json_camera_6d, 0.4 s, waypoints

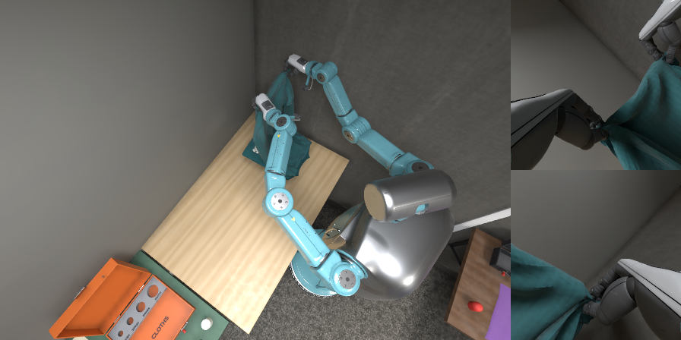R 140 -461 1167, -37 0 93, -59 -77 -23, 0, tips 15 29 123, 21 43 123, 4 44 124. L 10 -273 1073, -32 -10 94, 46 85 24, 0, tips 17 -35 124, 22 -50 126, 4 -46 125. Base. Camera 1385, -2 -42 -91
{"right": {"position": [0.140, -0.461, 1.167], "rotation": [-0.718, 0.636, -0.283, -0.592, -0.771, -0.233], "gripper": 0.000, "thumb": [0.015, 0.029, 0.123], "index": [0.021, 0.043, 0.123], "middle": [0.004, 0.044, 0.124]}, "left": {"position": [0.010, -0.273, 1.073], "rotation": [0.827, -0.515, 0.226, 0.464, 0.852, 0.243], "gripper": 0.000, "thumb": [0.017, -0.035, 0.124], "index": [0.022, -0.050, 0.126], "middle": [0.004, -0.046, 0.125]}, "base": [0.000, 0.000, 0.000]}

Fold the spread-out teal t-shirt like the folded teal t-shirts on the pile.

{"right": {"position": [0.141, -0.461, 1.166], "rotation": [-0.718, 0.636, -0.283, -0.592, -0.771, -0.233], "gripper": 0.000, "thumb": [0.020, 0.069, 0.105], "index": [0.017, 0.021, 0.109], "middle": [0.005, 0.033, 0.117]}, "left": {"position": [0.010, -0.272, 1.073], "rotation": [0.826, -0.516, 0.226, 0.465, 0.851, 0.244], "gripper": 0.000, "thumb": [0.021, -0.075, 0.102], "index": [0.017, -0.020, 0.108], "middle": [0.006, -0.033, 0.117]}, "base": [0.000, 0.000, 0.000]}
